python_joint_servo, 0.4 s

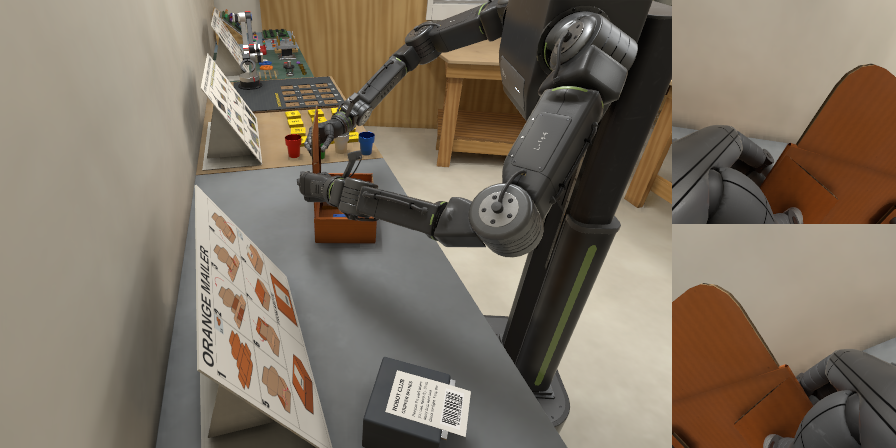R joints 60 47 -97 86 44 17 101, 556 -80 971, -3 95 -31, 100 3 1, 6, tips 11 31 103, 18 50 104, 3 50 105, -10 50 103, -23 50 92. L joints 30 42 -55 92 109 -10 17, 548 67 970, 4 -95 -31, -100 -5 0, 5, tips 12 -33 102, 16 -50 104, 2 -51 104, -10 -51 103, -23 -50 92. Torso joints 823. Base. Camera 428 978 1463, 7 -82 -57, -100 -8 -1
right.servo_j([1.049, 0.816, -1.692, 1.500, 0.764, 0.293, 1.764])
right.gripper.move(0.006)
right.move_thumb(0.011, 0.031, 0.103)
right.move_index(0.018, 0.050, 0.104)
right.move_middle(0.003, 0.050, 0.105)
right.move_ring(-0.010, 0.050, 0.103)
right.move_little(-0.023, 0.050, 0.092)
left.servo_j([0.529, 0.732, -0.959, 1.604, 1.899, -0.180, 0.301])
left.gripper.move(0.005)
left.move_thumb(0.012, -0.033, 0.102)
left.move_index(0.016, -0.050, 0.104)
left.move_middle(0.002, -0.051, 0.104)
left.move_ring(-0.010, -0.051, 0.103)
left.move_little(-0.023, -0.050, 0.092)
torso.move(0.823)
base.move(0.000, 0.000, 0.000)

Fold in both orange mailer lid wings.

right.servo_j([1.096, 0.846, -1.764, 1.500, 0.734, 0.345, 1.826])
right.gripper.move(0.024)
right.move_thumb(0.012, 0.020, 0.103)
right.move_index(0.018, 0.062, 0.104)
right.move_middle(0.004, 0.061, 0.104)
right.move_ring(-0.011, 0.062, 0.103)
right.move_little(-0.022, 0.063, 0.091)
left.servo_j([0.473, 0.755, -0.891, 1.624, 1.931, -0.218, 0.251])
left.gripper.move(0.023)
left.move_thumb(0.012, -0.021, 0.103)
left.move_index(0.016, -0.062, 0.104)
left.move_middle(0.002, -0.061, 0.104)
left.move_ring(-0.011, -0.060, 0.102)
left.move_little(-0.023, -0.061, 0.091)
